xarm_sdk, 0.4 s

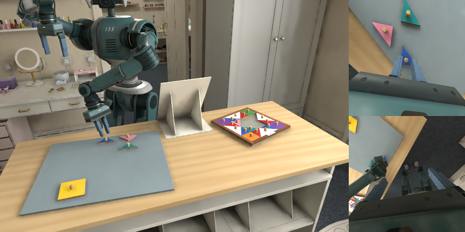R 416 18 405, 0 0 -100, 0 -100 0, 110. L 413 226 59, 2 29 -96, 100 -9 0, 24. Base. Camera 1074 1006 613, -76 -47 -45, -51 86 -4
right.set_servo_cartesian([416.1, 17.8, 404.7, -180.0, 0.0, 0.0])
right.set_gripper_position(850)
left.set_servo_cartesian([412.8, 226.0, 59.3, -179.9, -17.1, 84.8])
left.set_gripper_position(182)
base.move(0.0, 0.0, 0.0)

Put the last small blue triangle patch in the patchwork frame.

right.set_servo_cartesian([416.0, 17.7, 404.5, -180.0, 0.0, 0.0])
left.set_servo_cartesian([413.0, 226.4, 40.1, -179.9, -17.0, 84.7])
base.move(-0.1, -0.2, 0.0)
